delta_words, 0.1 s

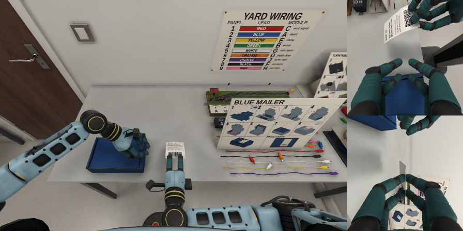R 6 558 215, 2 34 94, 0 -94 34, 0, tips 19 -4 130, 19 6 131, -19 6 130, -19 -5 130. L -122 570 253, 57 82 -6, -11 0 -99, 11, tips 18 14 131, 19 -13 131, -19 -14 131, -19 14 131. Base. Head 1 53. Camera 1503, 0 80 60, 100 0 0

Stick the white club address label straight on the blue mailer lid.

R right 0 open 1t500513493i500476486m500479488r500519488 L right 0 tipaway 0 open 1i500500500m500500500r500500500 B500554500
